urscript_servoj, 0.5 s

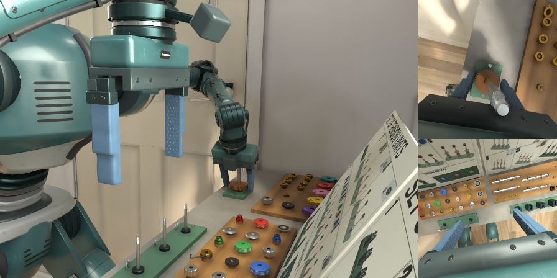R joints 89 43 -62 115 -78 115 -105, 379 -174 235, 0 0 -100, 0 -100 0, 110. L joints 104 82 -125 135 64 -93 -34, 292 392 30, -1 39 -92, 100 0 -1, 59. Torso joints 321. Base. Camera 589 -485 326, -40 90 -19, 91 41 2
servoj([1.5546, 0.7556, -1.0773, 2.0131, -1.3620, 2.0081, -1.8402]) # right
rq_move(0) # right
servoj([1.8216, 1.4230, -2.1899, 2.3562, 1.1087, -1.6229, -0.5944]) # left
rq_move(118) # left
set_torso([0.321])
set_base([0.000, 0.000, 0.0000])

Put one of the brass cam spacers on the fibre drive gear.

servoj([1.9637, 1.4790, -2.0213, 2.4053, 1.3109, -1.8287, -0.6820]) # left
